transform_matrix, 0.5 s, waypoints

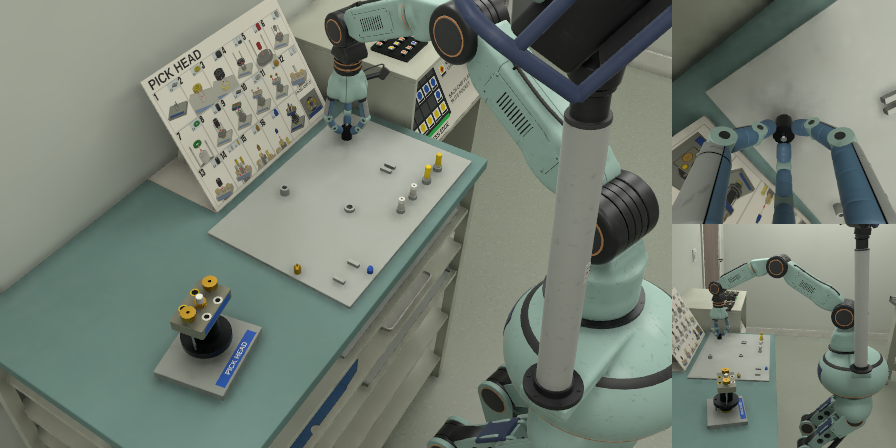R 608 -95 42, -1 0 -100, -64 77 0, 21, tips 0 -19 146, 16 9 146, -15 9 146. Base. Camera -285 889 1041, 49 -52 -70, -72 -69 1
matrix: -0.771 -0.637 -0.006 0.608 -0.637 0.771 -0.004 -0.095 0.007 0.001 -1.000 0.042; gripper: 0.021; thumb: 0.000 -0.019 0.146; index: 0.016 0.009 0.146; middle: -0.015 0.009 0.146
base: 0.000 0.000 0.000

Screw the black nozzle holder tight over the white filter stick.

matrix: -0.771 -0.637 -0.005 0.601 -0.637 0.771 -0.004 -0.078 0.006 0.001 -1.000 0.061; gripper: 0.006; thumb: 0.000 -0.011 0.143; index: 0.007 0.004 0.142; middle: -0.005 0.003 0.141
